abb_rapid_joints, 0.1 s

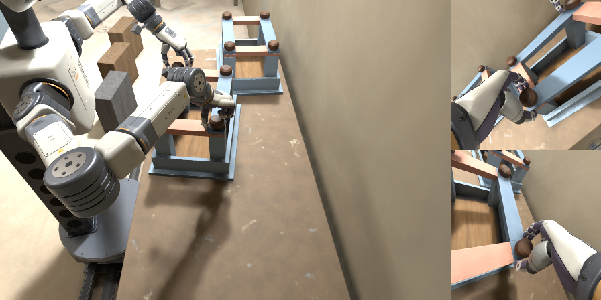R joints 118 65 -107 117 91 -57 22, 514 -226 220, 0 0 -100, 85 52 0, 59, tips 16 10 124, 24 83 125, 6 83 125, -10 40 66, -21 39 59. L joints 102 52 -84 133 74 -76 59, 442 109 221, 0 -1 -100, -90 43 0, 59, tips 15 -10 124, 24 -83 125, 6 -84 125, -10 -41 66, -22 -39 59. Torso joints 549. Camera 380 -898 821, 16 67 -73, 97 -24 -1
T_ROB_R: MoveAbsJ [117.9,65.4,-107.4,116.9,90.9,-57.4,22.0], vmax, fine, tool0;
T_ROB_R: g_MoveTo 58.6;
T_ROB_R: Set_thumb [15.5,9.7,124.3];
T_ROB_R: Set_index [23.7,83.2,125.3];
T_ROB_R: Set_middle [6.0,83.5,125.4];
T_ROB_R: Set_ring [-9.7,40.4,66.1];
T_ROB_R: Set_little [-20.8,38.6,59.1];
T_ROB_L: MoveAbsJ [101.5,51.7,-84.1,132.5,74.3,-75.7,59.1], vmax, fine, tool0;
T_ROB_L: g_MoveTo 58.5;
T_ROB_L: Set_thumb [15.2,-10.1,124.1];
T_ROB_L: Set_index [23.7,-83.5,125.2];
T_ROB_L: Set_middle [6.4,-83.7,125.2];
T_ROB_L: Set_ring [-9.8,-40.7,65.6];
T_ROB_L: Set_little [-21.6,-39.0,59.2];
Set_torso [548.9];

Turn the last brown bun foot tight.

T_ROB_R: MoveAbsJ [113.8,64.9,-104.5,109.4,108.2,-57.3,-10.6], vmax, fine, tool0;
T_ROB_R: g_MoveTo 58.3;
T_ROB_R: Set_thumb [15.5,9.8,124.3];
T_ROB_R: Set_index [23.7,83.0,125.3];
T_ROB_R: Set_middle [5.8,83.3,125.3];
T_ROB_R: Set_ring [-9.8,40.6,66.1];
T_ROB_R: Set_little [-20.5,38.7,59.1];
T_ROB_L: MoveAbsJ [103.9,44.4,-86.1,133.2,69.8,-90.0,84.7], vmax, fine, tool0;
T_ROB_L: g_MoveTo 58.7;
T_ROB_L: Set_thumb [15.1,-10.3,124.1];
T_ROB_L: Set_index [23.7,-83.3,125.2];
T_ROB_L: Set_middle [6.4,-83.9,125.2];
T_ROB_L: Set_ring [-9.8,-40.8,65.3];
T_ROB_L: Set_little [-21.4,-38.9,59.3];
Set_torso [550.2];
